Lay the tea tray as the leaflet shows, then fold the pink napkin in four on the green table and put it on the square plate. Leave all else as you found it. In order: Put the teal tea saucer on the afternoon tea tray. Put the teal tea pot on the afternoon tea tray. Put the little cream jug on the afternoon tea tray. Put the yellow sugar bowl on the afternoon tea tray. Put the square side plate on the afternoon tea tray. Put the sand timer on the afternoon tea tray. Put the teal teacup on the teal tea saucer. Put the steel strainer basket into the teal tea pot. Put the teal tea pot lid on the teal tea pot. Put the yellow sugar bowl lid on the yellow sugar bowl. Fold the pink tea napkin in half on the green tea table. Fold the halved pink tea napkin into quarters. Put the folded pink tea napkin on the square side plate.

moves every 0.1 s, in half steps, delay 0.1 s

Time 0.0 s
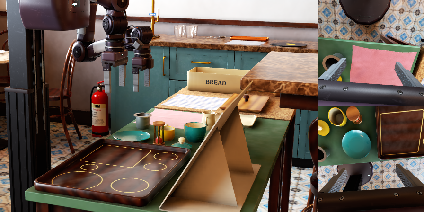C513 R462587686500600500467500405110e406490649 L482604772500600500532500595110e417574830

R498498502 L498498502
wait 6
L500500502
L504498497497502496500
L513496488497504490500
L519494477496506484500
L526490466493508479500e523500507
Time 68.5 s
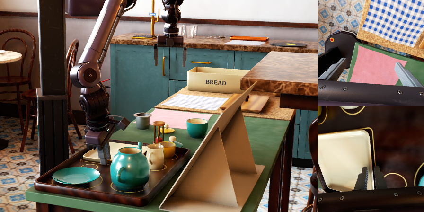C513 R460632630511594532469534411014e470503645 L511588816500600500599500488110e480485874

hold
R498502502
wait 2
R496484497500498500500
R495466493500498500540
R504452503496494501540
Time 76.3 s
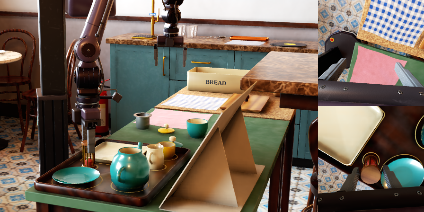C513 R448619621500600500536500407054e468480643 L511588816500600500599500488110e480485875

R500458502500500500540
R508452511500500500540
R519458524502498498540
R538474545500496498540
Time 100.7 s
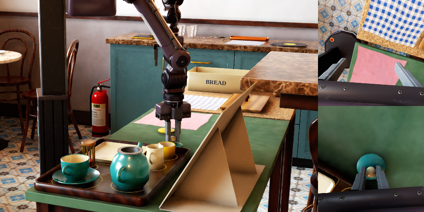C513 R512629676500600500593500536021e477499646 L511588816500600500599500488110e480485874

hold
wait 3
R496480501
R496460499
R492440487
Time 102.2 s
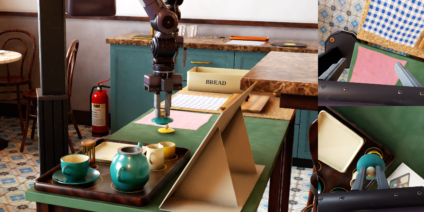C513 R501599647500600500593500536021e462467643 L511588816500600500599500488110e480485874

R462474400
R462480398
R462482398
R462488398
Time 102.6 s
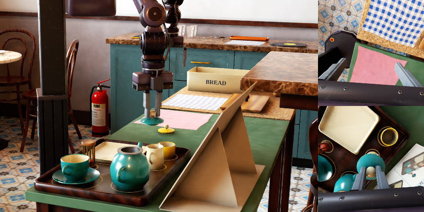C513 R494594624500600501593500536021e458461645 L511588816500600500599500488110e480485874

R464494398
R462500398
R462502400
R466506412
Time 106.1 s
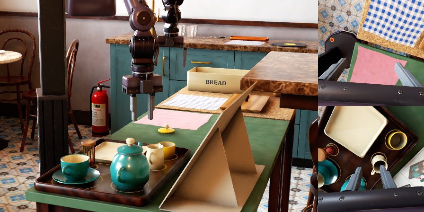C513 R488599631500600499593500536040e457460645 L511588816500600500599500488110e480485874

R520524602
R518524603
R518524605
R520524604
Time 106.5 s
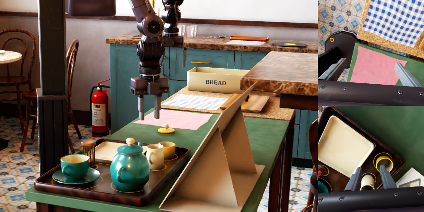C513 R492604654500600499593500536040e461467644 L511588816500600500599500488110e480485874

R518522603
R518522603
R518524605
R518524603
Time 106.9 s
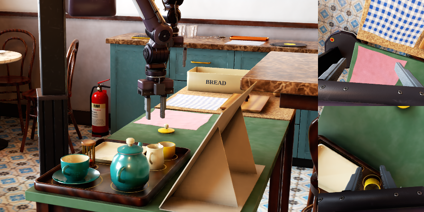C513 R497610677500600500593500536040e468479643 L511588816500600500599500488110e480485874

R518522605
R518522603
R518524603
R518524601e557582547
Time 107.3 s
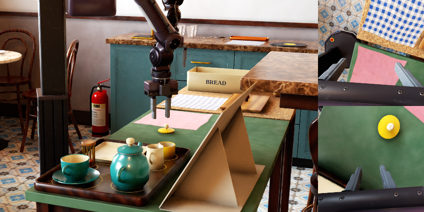C513 R502615700500600500593500536040e478498646 L512588816500600500599500488110e480485874

R517522597
R512516577500500500500
R507512554
R502504528
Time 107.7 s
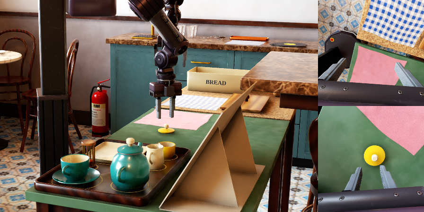C513 R506620720500600500593500536040e488514657 L512588816500600500599500488110e480485874

hold
R498498500
hold
hold
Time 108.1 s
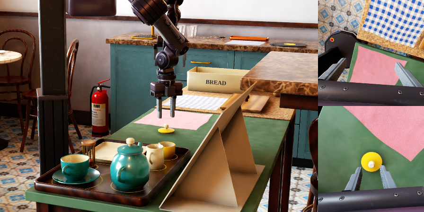C513 R506621724500600500593500536040e490516659 L511588816500600500599500488110e480485874

hold
hold
R500500500
hold
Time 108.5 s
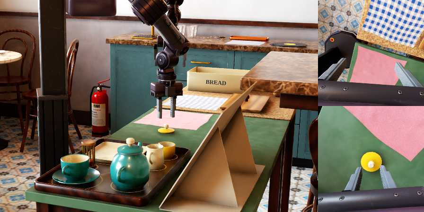C513 R507621724500600500593500536040e490516659 L512588816500600500599500488110e480485874

hold
hold
R498516502
R498530502
R498532500
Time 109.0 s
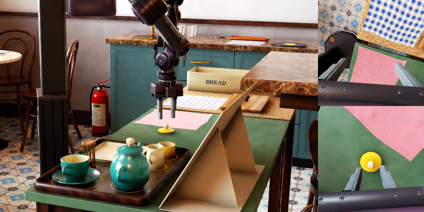C513 R507623724500600500593500536040e490517659 L511588816500600500599500488110e480485874

R498528500
R496524501
R498518498
R498508500
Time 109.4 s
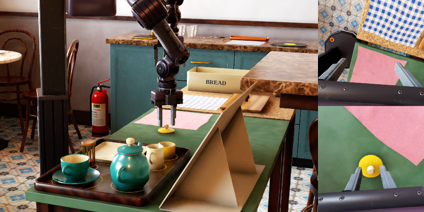C513 R507630724500600500593500536040e490520661 L512588816500600500599500488110e480485874

hold
hold
R498498502500500500460
hold
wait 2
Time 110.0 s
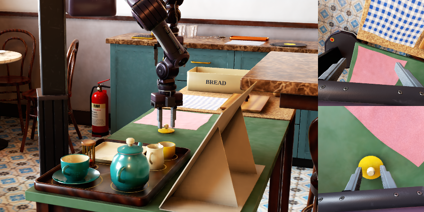C513 R507631724500600500593500536040e490521662 L511588816500600500599500488110e480485874

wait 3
R498498500
hold
hold
R498482498
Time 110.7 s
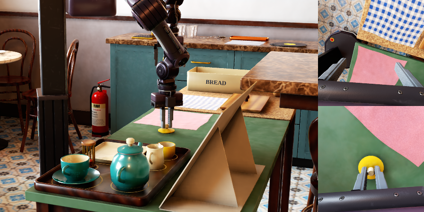C513 R507631724500600500593500536017e490521662 L511588816500600500599500488110e480485874

R497464492
R498452470
R497444448
R496444426
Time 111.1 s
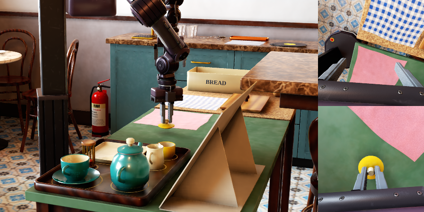C513 R507624721500600500593500536017e489516658 L512588816500600500599500488110e480485874

R496450410
R495458402
R497466400
R497474400
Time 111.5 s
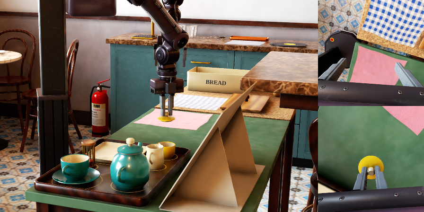C513 R506613701500600500593500536017e479499647 L511588816500600500599500488110e480485874

R496480396
R496488394
R496496394
R494504394
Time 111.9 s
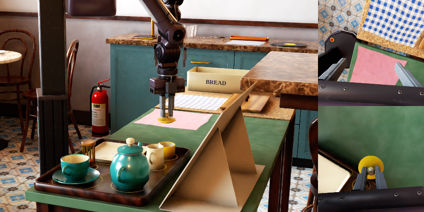C513 R506609678500600500593500536017e470483643 L511588816500600500599500488110e480485874

R494510398
R496514410
R496518426
R498524452
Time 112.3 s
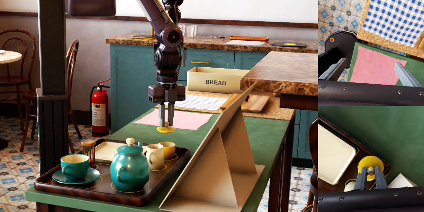C513 R505611655500600500593500536017e467478643 L511588816500600500599500488110e480485874

R497528474
R496526488
R498522498
R498516502
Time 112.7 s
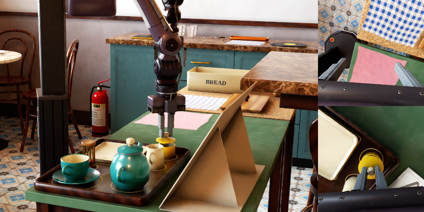C513 R505617648500600500593500536017e469481643 L512588816500600500599500488110e480485875

R498512502500500500513
R498506500
hold
hold
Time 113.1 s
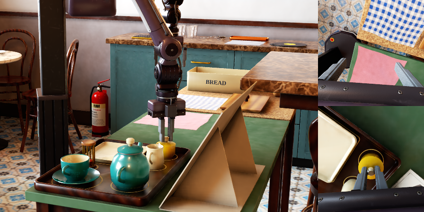C513 R505620648500600500593500536017e470484643 L511588816500600500599500488110e480485875

hold
hold
hold
hold
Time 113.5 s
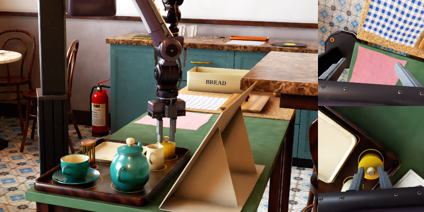C513 R505621648500600500593500536030e470484643 L511588816500600500599500488110e480485874

hold
hold
R496498501
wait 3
R498476502500502500500 L501510496500502500460
R497456506500502500510 L507522491500502500460
